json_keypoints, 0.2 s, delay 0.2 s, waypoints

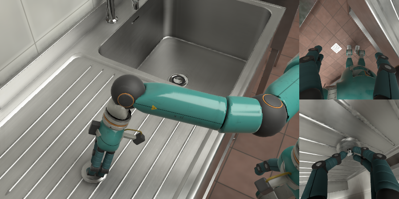R 747 -141 306, 43 8 -90, 16 97 16, 15, tips 0 -15 143, 12 16 145, -12 17 145. L 439 124 450, 0 0 -100, 0 -100 0, 126, tips 0 75 145, 12 -74 147, -12 -74 147. Camera 734 297 1007, -19 -64 -74, -96 28 0
{"right": {"points": [695.4, -151.1, 414.4, 743.9, -158.0, 303.5, 749.4, -124.1, 309.2], "thumb": [0.0, -15.2, 143.2], "index": [11.5, 16.4, 145.1], "middle": [-11.5, 17.1, 145.3]}, "left": {"points": [439.3, 124.1, 570.0, 439.3, 51.0, 450.1, 439.2, 197.1, 450.0], "thumb": [0.0, 75.1, 145.4], "index": [11.5, -74.0, 146.6], "middle": [-11.5, -74.0, 146.6]}}

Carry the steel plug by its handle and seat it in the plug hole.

{"right": {"points": [697.4, -151.0, 415.2, 743.9, -160.2, 303.1, 750.2, -121.0, 309.8], "thumb": [0.0, -21.2, 145.2], "index": [11.5, 11.0, 146.6], "middle": [-11.5, 21.1, 146.3]}, "left": {"points": [439.4, 124.1, 569.9, 439.4, 51.0, 450.0, 439.4, 197.1, 449.9]}}
